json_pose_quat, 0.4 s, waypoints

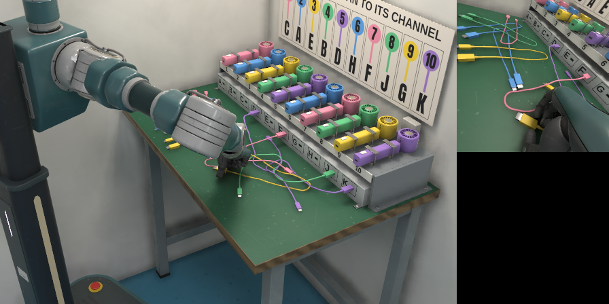R 345 -292 0, -8 20 -98, 95 32 -1, 11, tips 17 29 106, 18 65 107, 7 44 74, -10 40 66, -21 39 59. Base. Camera -606 -1108 892, 64 54 -55, 64 -76 0
{"arm": {"position": [0.345, -0.292, 0.000], "rotation": [0.091, -0.581, -0.807, -0.057], "gripper": 0.011, "thumb": [0.017, 0.029, 0.106], "index": [0.018, 0.065, 0.107], "middle": [0.007, 0.044, 0.074], "ring": [-0.010, 0.040, 0.066], "little": [-0.021, 0.039, 0.059]}, "base": [0.000, 0.000, 0.000]}

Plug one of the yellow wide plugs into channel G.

{"arm": {"position": [0.345, -0.292, -0.007], "rotation": [0.089, -0.581, -0.807, -0.056], "gripper": 0.009, "thumb": [0.018, 0.031, 0.107], "index": [0.018, 0.063, 0.108], "middle": [0.007, 0.044, 0.075]}}
